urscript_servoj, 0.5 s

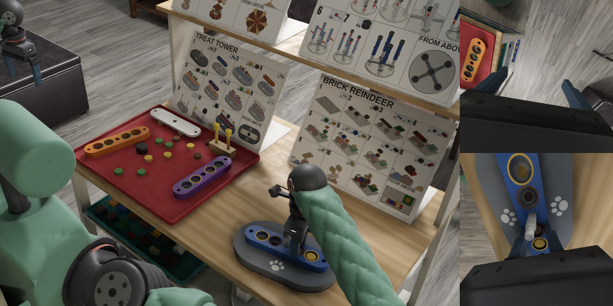R joints 127 89 -115 138 -80 98 -43, 467 -433 61, -1 0 -100, 100 3 -1, 35. L joints 122 87 -92 119 107 -115 35, 517 551 227, 0 0 -100, 0 100 0, 110. Torso joints 454. Camera -339 -710 989, 68 40 -61, 52 -86 1
servoj([2.2246, 1.5582, -2.0088, 2.4052, -1.4030, 1.7092, -0.7485]) # right
rq_move(175) # right
servoj([2.1323, 1.5196, -1.6119, 2.0723, 1.8618, -2.0059, 0.6163]) # left
rq_move(0) # left
set_torso([0.454])

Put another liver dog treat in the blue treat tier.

servoj([2.2549, 1.5355, -1.9380, 2.3831, -1.3212, 1.7688, -0.7371]) # right
